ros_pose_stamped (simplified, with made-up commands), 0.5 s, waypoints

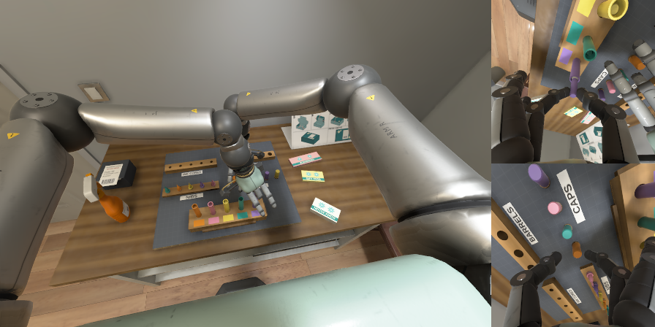R 578 -68 111, -3 2 -100, -94 34 4, 35, tips 0 -27 145, 23 102 129, 0 26 146, -23 101 131. L 433 -102 171, 3 -26 -96, 94 33 -6, 6, tips 0 13 144, 23 -78 145, 0 -11 146, -23 -78 145. Base. Camera 132 -14 713, 62 -11 -78, -17 -98 0
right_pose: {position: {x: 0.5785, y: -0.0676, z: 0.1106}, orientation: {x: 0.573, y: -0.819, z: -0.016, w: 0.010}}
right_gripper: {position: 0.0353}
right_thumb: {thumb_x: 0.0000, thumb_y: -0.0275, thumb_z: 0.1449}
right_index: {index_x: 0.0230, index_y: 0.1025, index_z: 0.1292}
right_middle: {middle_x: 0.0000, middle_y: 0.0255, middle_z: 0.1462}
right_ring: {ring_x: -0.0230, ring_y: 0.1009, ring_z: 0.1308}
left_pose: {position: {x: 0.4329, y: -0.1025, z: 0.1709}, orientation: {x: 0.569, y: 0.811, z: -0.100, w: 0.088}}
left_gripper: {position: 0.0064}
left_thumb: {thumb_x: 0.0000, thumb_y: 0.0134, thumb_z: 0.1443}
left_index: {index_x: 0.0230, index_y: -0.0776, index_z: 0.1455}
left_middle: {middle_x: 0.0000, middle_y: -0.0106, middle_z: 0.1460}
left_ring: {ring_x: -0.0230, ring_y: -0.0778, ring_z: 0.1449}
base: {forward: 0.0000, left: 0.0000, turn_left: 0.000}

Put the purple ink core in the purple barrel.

right_pose: {position: {x: 0.5792, y: -0.0683, z: 0.1107}, orientation: {x: 0.573, y: -0.819, z: -0.016, w: 0.008}}
right_gripper: {position: 0.0356}
right_thumb: {thumb_x: 0.0000, thumb_y: -0.0276, thumb_z: 0.1448}
right_index: {index_x: 0.0230, index_y: 0.1029, index_z: 0.1295}
right_middle: {middle_x: 0.0000, middle_y: 0.0253, middle_z: 0.1461}
right_ring: {ring_x: -0.0230, ring_y: 0.1027, ring_z: 0.1295}
left_pose: {position: {x: 0.4329, y: -0.1029, z: 0.1472}, orientation: {x: 0.567, y: 0.813, z: -0.097, w: 0.092}}
left_gripper: {position: 0.0086}
left_thumb: {thumb_x: 0.0000, thumb_y: 0.0145, thumb_z: 0.1443}
left_index: {index_x: 0.0230, index_y: -0.0775, index_z: 0.1455}
left_middle: {middle_x: 0.0000, middle_y: -0.0117, middle_z: 0.1461}
left_ring: {ring_x: -0.0230, ring_y: -0.0787, ring_z: 0.1446}
base: {forward: 0.0001, left: -0.0001, turn_left: -0.001}
